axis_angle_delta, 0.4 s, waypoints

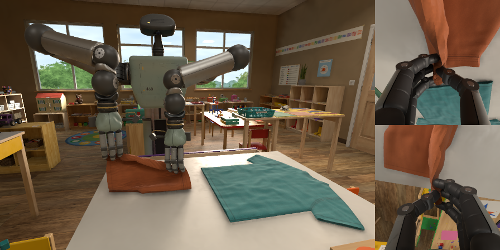R 518 -183 930, 0 -1 -100, 97 26 0, 0, tips 0 -4 142, 23 2 144, 0 12 148, -23 1 144. L 524 35 863, 13 1 -99, -93 34 -12, 1, tips 0 6 142, 23 -5 144, 0 -13 147, -23 -3 144. Base. Camera 1131 -38 1167, -96 18 -23, 18 98 0

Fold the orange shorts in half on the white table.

right position: -1.7 0.1 -0.5; rotation: -0.28 -0.91 0.31 0.1; thumb: 0.0 0.9 -0.4; index: 0.0 -0.1 -0.1; middle: 0.0 -1.3 -0.5; ring: 0.0 -0.1 -0.1
left position: -0.6 0.0 -0.2; rotation: 0.32 -0.92 -0.23 0.1; gripper: 0.0; thumb: 0.0 -0.7 -0.4; index: 0.0 0.1 -0.1; middle: 0.0 1.1 -0.4; ring: 0.0 0.1 -0.1
base: 0.0 0.0 0.0
